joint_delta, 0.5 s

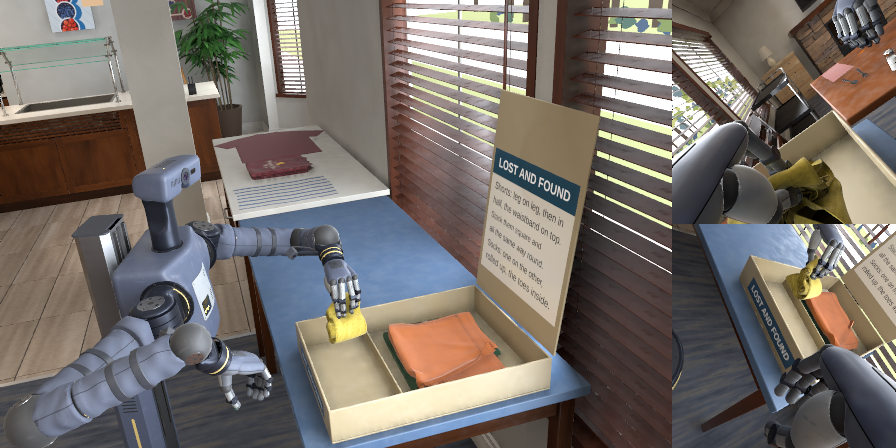R joints 95 118 -71 130 126 -79 -37, 274 -382 178, 0 0 -100, 61 79 0, 26, tips 15 26 124, 21 67 125, 4 68 125, -12 67 122, -28 70 109. L joints 70 30 -60 111 82 -51 -2, 474 -70 173, 10 -43 -90, -22 87 -44, 3, tips 17 -34 125, 22 -53 126, 9 -52 126, -13 -48 122, -27 -49 109. Torso joints 572. Base. Camera 525 -1356 938, -3 93 -38, 100 0 -9

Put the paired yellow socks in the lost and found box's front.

R500500500500500500500501t500499500i500500500m500501500r500500500l500500500 L496387446420400522536497t503458477i497526487m497513493r501500500l500500500 B500500500
